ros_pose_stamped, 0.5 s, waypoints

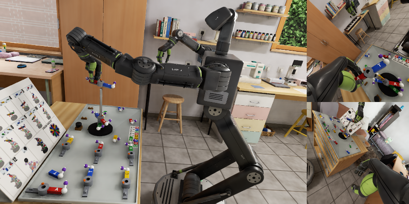R 359 -334 308, 0 0 -100, 71 70 0, 32, tips 15 23 124, 24 70 126, 6 70 125, -10 40 66, -21 39 60. L 600 227 269, 2 0 -100, 5 100 0, 10, tips 14 -32 125, 23 -58 125, 6 -58 125, -10 -43 56, -22 -41 51. Base. Camera 155 1055 547, 16 -91 -37, -97 -21 11
right_pose: {position: {x: 0.3590, y: -0.3337, z: 0.3077}, orientation: {x: -0.385, y: -0.923, z: 0.002, w: 0.001}}
right_gripper: {position: 0.0316}
right_thumb: {thumb_x: 0.0147, thumb_y: 0.0235, thumb_z: 0.1241}
right_index: {index_x: 0.0239, index_y: 0.0699, index_z: 0.1256}
right_middle: {middle_x: 0.0061, middle_y: 0.0702, middle_z: 0.1250}
right_ring: {ring_x: -0.0095, ring_y: 0.0402, ring_z: 0.0658}
right_little: {little_x: -0.0214, little_y: 0.0391, little_z: 0.0596}
left_pose: {position: {x: 0.5999, y: 0.2268, z: 0.2687}, orientation: {x: 0.026, y: 1.000, z: 0.000, w: 0.009}}
left_gripper: {position: 0.0104}
left_thumb: {thumb_x: 0.0144, thumb_y: -0.0324, thumb_z: 0.1247}
left_index: {index_x: 0.0231, index_y: -0.0577, index_z: 0.1250}
left_middle: {middle_x: 0.0062, middle_y: -0.0579, middle_z: 0.1249}
left_ring: {ring_x: -0.0100, ring_y: -0.0434, ring_z: 0.0557}
left_little: {little_x: -0.0219, little_y: -0.0415, little_z: 0.0511}
base: {forward: 0.0000, left: 0.0000, turn_left: 0.000}

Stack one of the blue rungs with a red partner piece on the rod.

right_pose: {position: {x: 0.3588, y: -0.3334, z: 0.3078}, orientation: {x: -0.385, y: -0.923, z: 0.002, w: 0.001}}
right_gripper: {position: 0.0319}
right_thumb: {thumb_x: 0.0146, thumb_y: 0.0234, thumb_z: 0.1241}
right_index: {index_x: 0.0239, index_y: 0.0707, index_z: 0.1257}
right_ring: {ring_x: -0.0096, ring_y: 0.0403, ring_z: 0.0654}
right_little: {little_x: -0.0211, little_y: 0.0393, little_z: 0.0592}
left_pose: {position: {x: 0.5905, y: 0.2400, z: 0.2599}, orientation: {x: 0.022, y: 1.000, z: 0.000, w: -0.001}}
left_gripper: {position: 0.0000}
left_thumb: {thumb_x: 0.0170, thumb_y: -0.0545, thumb_z: 0.1166}
left_index: {index_x: 0.0212, index_y: -0.0461, index_z: 0.1203}
left_middle: {middle_x: 0.0052, middle_y: -0.0473, middle_z: 0.1200}
left_ring: {ring_x: -0.0103, ring_y: -0.0428, ring_z: 0.0557}
left_little: {little_x: -0.0215, little_y: -0.0415, little_z: 0.0510}
